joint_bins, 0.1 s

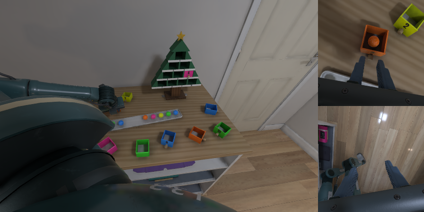R joints 20 125 -41 134 104 -56 36, 248 -420 118, -1 0 -100, -26 -97 1, 60. L joints 74 108 -101 125 -137 65 -83, 293 554 44, 25 47 -85, 88 -47 0, 26. Torso joints 403. Base. Head 41 41. Camera 93 55 490, 57 50 -66, 66 -75 0

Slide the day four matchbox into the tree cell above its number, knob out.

128 128 128 128 128 128 128 139 126 125 125 123 125 124 130 60 128 128 128 128 128 128
